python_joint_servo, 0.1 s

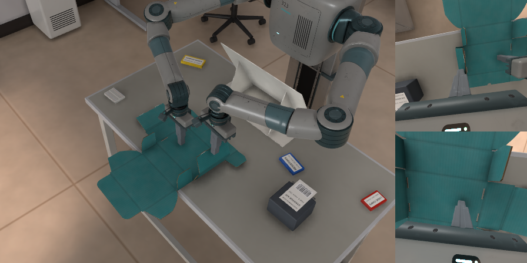R joints 80 26 -104 93 -100 70 -109, 606 -98 15, 0 5 -100, -3 -100 -5, 0. L joints 86 29 -92 98 -94 84 -111, 611 100 146, 1 -4 -100, -3 -100 4, 0. Torso joints 765. Base. Camera 1270 760 1285, -44 -50 -75, -76 65 1
right.servo_j([1.395, 0.452, -1.814, 1.623, -1.745, 1.218, -1.894])
right.gripper.move(0.000)
left.servo_j([1.494, 0.499, -1.606, 1.719, -1.643, 1.470, -1.944])
left.gripper.move(0.000)
torso.move(0.765)
base.move(0.000, 0.000, 0.000)

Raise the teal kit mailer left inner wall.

right.servo_j([1.383, 0.451, -1.817, 1.614, -1.752, 1.204, -1.900])
left.servo_j([1.524, 0.489, -1.590, 1.718, -1.614, 1.500, -1.939])
